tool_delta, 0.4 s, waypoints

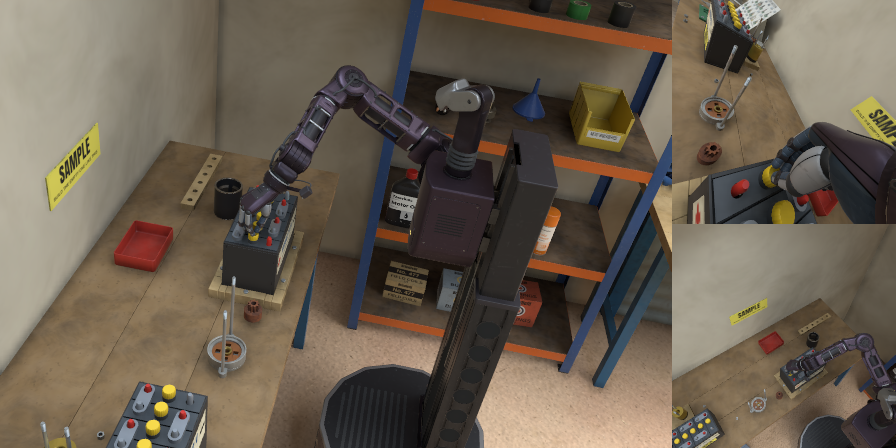R -63 1029 1328, -1 100 -1, -85 -2 -52, 1, tips 12 33 104, 20 47 105, 5 46 105, -8 34 55, -18 33 50. Base. Camera 2011, 8 59 80, 99 -13 0

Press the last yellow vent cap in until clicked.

R500499500502500500502t501498501i500500500m500500501r500500500l500500500 B500500500
